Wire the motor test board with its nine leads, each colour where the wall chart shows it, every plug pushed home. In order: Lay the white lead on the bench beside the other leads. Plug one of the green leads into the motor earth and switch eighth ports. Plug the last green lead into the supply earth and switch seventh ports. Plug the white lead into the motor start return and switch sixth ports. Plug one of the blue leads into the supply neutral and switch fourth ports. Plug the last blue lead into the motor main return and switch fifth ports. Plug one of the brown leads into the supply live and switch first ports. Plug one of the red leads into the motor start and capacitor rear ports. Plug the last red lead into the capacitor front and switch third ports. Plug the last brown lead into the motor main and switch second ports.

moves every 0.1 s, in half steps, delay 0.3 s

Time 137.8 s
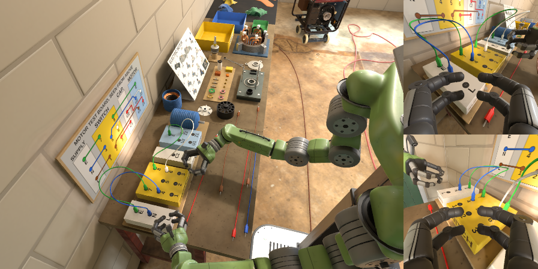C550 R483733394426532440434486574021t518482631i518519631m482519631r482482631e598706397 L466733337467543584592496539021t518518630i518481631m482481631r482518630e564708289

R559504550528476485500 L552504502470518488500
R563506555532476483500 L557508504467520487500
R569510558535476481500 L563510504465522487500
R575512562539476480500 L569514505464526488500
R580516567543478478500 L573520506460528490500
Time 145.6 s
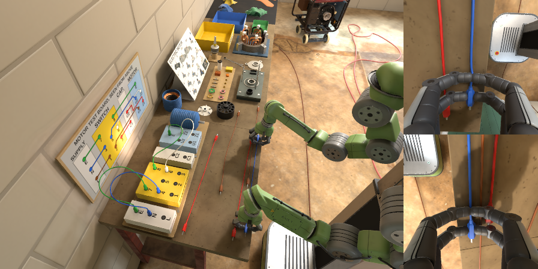C550 R573761454485599503404485524000t518494631i518506630m482512630r482489629e640707402 L545763341500600500597500477000t518506629i518496629m482488628r482511628e613709307

R499506498m500467470 L500504500
R496500500i500466467r500533471 L498498501
R487492501t500524478i500466466m500466469r500534470 L493492503
R475480503498502501500t500524477i500466465m500466468 L478478506504502503500m500533472r500467472
R462464504495502509500i500465465r500534469 L467464509510504507500m500533471r500467471
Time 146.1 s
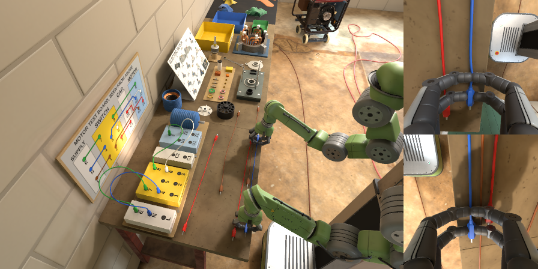C550 R572761454485599503404485524000t518494631i518506630m482512630r482489629e640707402 L545763341500600500597500477000t519506629i518496629m482488628r482511628e612709307

R446452507488506521500m500465468 L458456513522508510500
R434446511479510532500 L448450516535512514500
R425444515474514539500t500524477 L437448516545510516500
R417446517471518542500i500465464 L429450518551506516500
R409448518469522543500 L423450518554496512500
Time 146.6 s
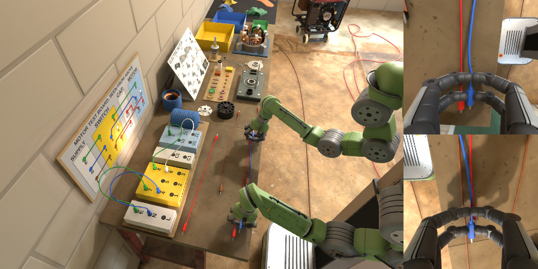C550 R561753455475597497407477529000t518495631i518506631m482512630r482489629e634704408 L536755344495599512596508473000t519506629i518496629m482488629r482511629e608707307

R406450517467524542500 L420454517555488510500
R406454515468528539500 L420456517554482508500
R407458514469530537500 L421458519551476505500
R411462508470530536500 L425464519546472503500
R417466506471532533500 L428468520541468503500
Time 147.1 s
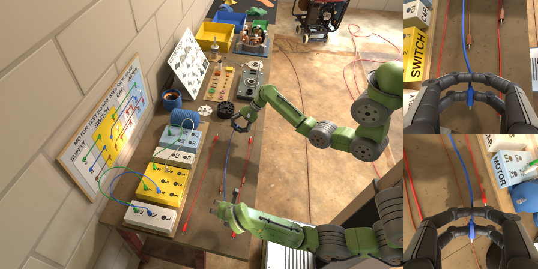C550 R536739460439577481428457555000t518495631i518506631m482512630r482489629e626702418 L514741351483581557594530485000t519506629i518496629m482488629r482511629e598708305

R423472501474532530500 L432472521537468503500
R427478494478530528500 L439478520535468504500
R433484489481528525500 L443482520530470504500
R440486484482528524500 L448484522528470503500i500532468
R446490479483528521500 L452486525526470503500
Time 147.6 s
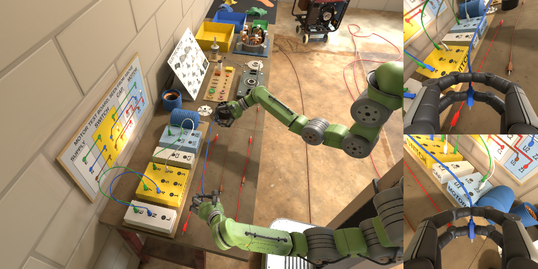C550 R511729462415550485461459582000t518495631i518506631m482512630r482489629e621704419 L493731358463553576592531522000t519506629i518496629m482488629r482511629e592709304

R451494476485526520500 L455490527521472503500
R460494475485524520500 L461492529521472503500
R467496476487524519500 L463494530521472503500
R473500475488524517500 L468496530520472504500
R477502475488524517500 L473500532517474503500
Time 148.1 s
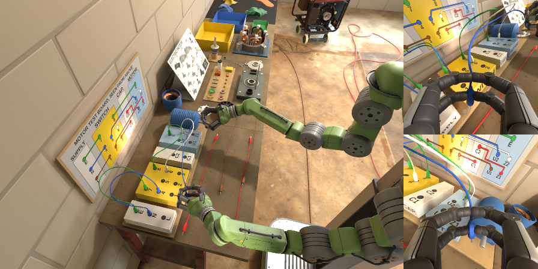C550 R495725459405531501490469594000t518495631i518506631m482512630r482489629e619707415 L478726364442534574581525553000t519506629i518496629m482488629r482511629e591711307

R477502475490522516500 L479502532515476504500
R477502473492520515500 L481504531513478505500
R474502472492520515500 L483506530512478503500
R471504471491518513500 L483506530512480503500
R469502471493516512500 L483506530511480504500
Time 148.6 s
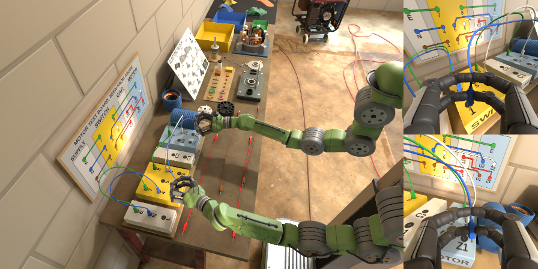C550 R487725453403517519515480597000t518495631i518506631m482512630r482489629e618708409 L468725371425520562565516574000t519506629i518496629m482488629r482511629e590712311

R469506471494516511500 L482508528509480505500
R467506476494516511500 L481506526509482505500
R466508483493516510500 L480508523511482504500
R464510488493516510500 L478508524511480506500
R463512491493516510500 L475508523510480507500
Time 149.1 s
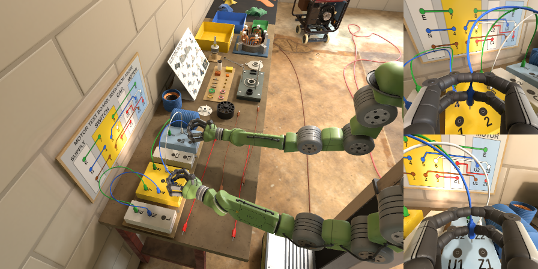C550 R478727446406507533533490594000t518495631i518506631m482512630r482489629e608700407 L462727379413512549550510586000t519506629i518496629m482488629r482511629e586708318

R468510497495514509500 L473510517509478505500e455462545
R476508505496512506500 L473510513511478504500
R485506505497508504500 L476508509509482505500
R491498504m500465467 L480504505506486504500
R498498501 L490500502503492501500
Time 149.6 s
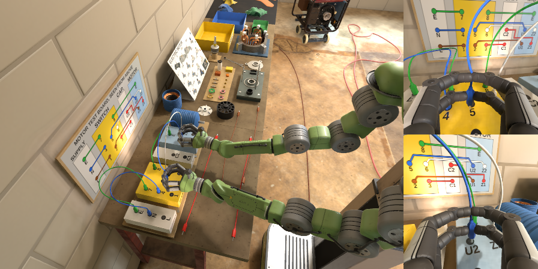C550 R468730444411501546546498589000t518495631i518506631m482512630r482489629e593698405 L455730385405503532532503595000t519506629i518496629m482488629r482511629e576700329

hold
Re500514500 Le495506504
L503498496i500532468
hold
hold
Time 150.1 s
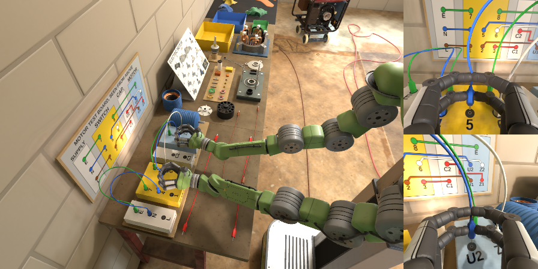C550 R466730445412500548548500588000t518495631i518506631m482512630r482489629e591698405 L450731386403500524524500597000t519506629i518496629m482488629r482511629e571698333

hold
hold
L504496498
L505494497
hold
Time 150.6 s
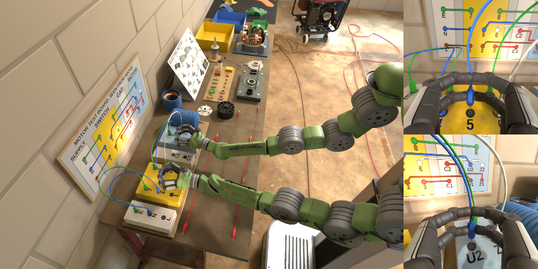C550 R466731445412500548548500588000t518495631i518506631m482512630r482489629e591699405 L450731386403501524524500597000t519506629i518496629m482488629r482511629e571698333

hold
L502496499
hold
hold
R504498498 L504498498
R504500498 L506498499
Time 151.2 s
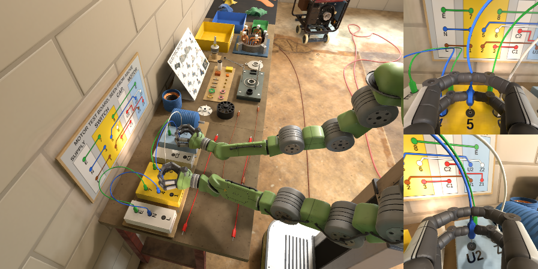C550 R466730445412500548548499588000t518495631i518506631m482512630r482489629e591699405 L451731386403501524524500597000t519506629i518496629m482488629r482511629e571698333

R504504498 L506502499
R504506498 L504506498503500501500
R504510498501500502500 L502510499
R501512497 L504514498
R502512499 L504514498
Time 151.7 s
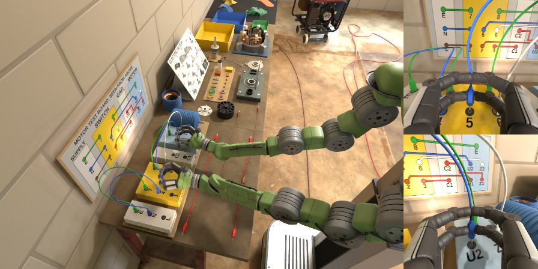C550 R466732445412500548548500588000t518495631i518506631m482512630r482489629e591700405 L451731386403500524524499597000t519506629i518496629m482488629r482511629e571699333

R504510498 L504510498
R504508498 L504508498
R502508499 L504508498
hold
hold
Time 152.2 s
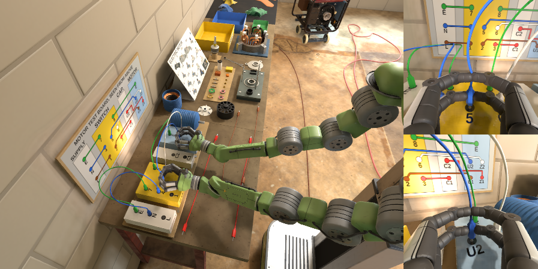C550 R466734445412499548548500588000t518495631i518506631m482512630r482489629e590701405 L451734386403499524524499597000t519506629i518496629m482488629r482511629e570699334

hold
hold
hold
R504504498 L504510498
R504506498 L504512498
R504512500 L505514497
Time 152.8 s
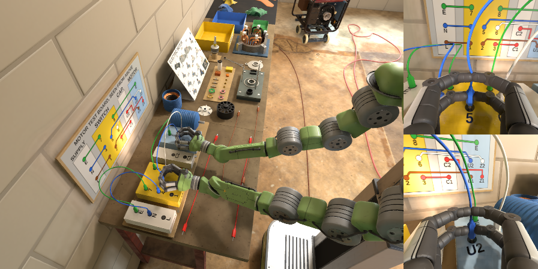C550 R466735445412500548548500588000t518495631i518506631m482512630r482489629e589701405 L451734386403500524524499597000t519506629i518496629m482488629r482511629e570699334

R506518499 L505518497
R508526498 L507526497
R508534498 L507534497
R508540498498500496500r500535469 L507540497
R508544498 L509542496
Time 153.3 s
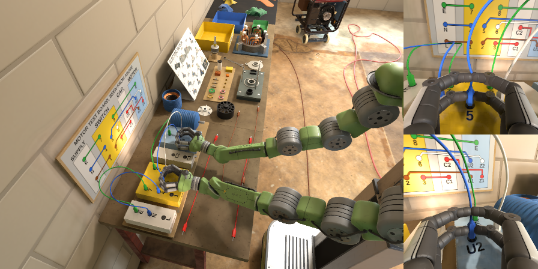C550 R466736445412498548548500588000t518495631i518506631m482512631r482489629e589702406 L451736386403499524524499597000t519506629i518496629m482488629r482512629e569700335

R508540498m500465466 L510540498
R508542498 L509542496m500533470r500467470
R508544498t500525476r500535468
hold
hold
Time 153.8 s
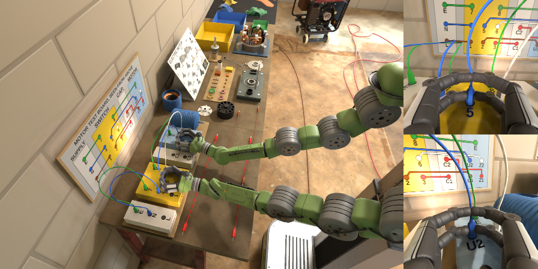C550 R466737445413497549549501587000t518495631i518506631m482512631r482489630e587702406 L451737386403497524524498597000t519506629i518496629m482488629r482511629e567699336

R506530499t500524477r500534469 L505528497t499478481
R504518498t500517484i500473475m500472476r500527478 L504516498t499485487i500524479m500526479r500474479
R502508499t500501494i500493492m500489491r500510493 L504506498t499500497i500504495m500509494r500491494
R502502499t500488499i500510499m500504498r500494500 L504500498t500511502i500487501m500495501r500505501
R502500499t500487500i500513500m500507499r500492501 Lt500512502i500484501m500493501r500507501
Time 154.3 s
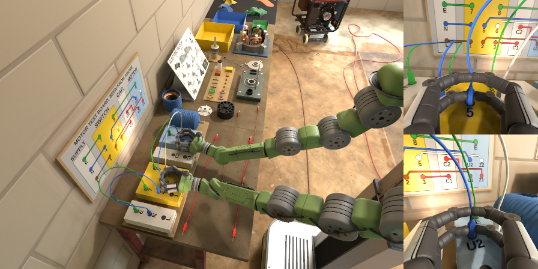C550 R466737445413499548548500587000t518494631i518507631m482512631r482489630e588702406 L451737386403499524524499597000t519507629i518496629m482488629r482512630e568699335

R505500497t500488502i500514502m500507500r500491502 L504498498t500511502i500485502m500492502r500508502
R509490496t500496501i500506501m500505501r500495501 L510492498t500504500i500493501m500495501r500505501
R516492492m500501500r500499500 L518492496i500499500m500499500r500502500
R524490489500498500500t500501500i500499500 L527492492500502500500t500499500i500501500
R529490486501496497500m500499500 L532492492499504498500t500499500r500499500
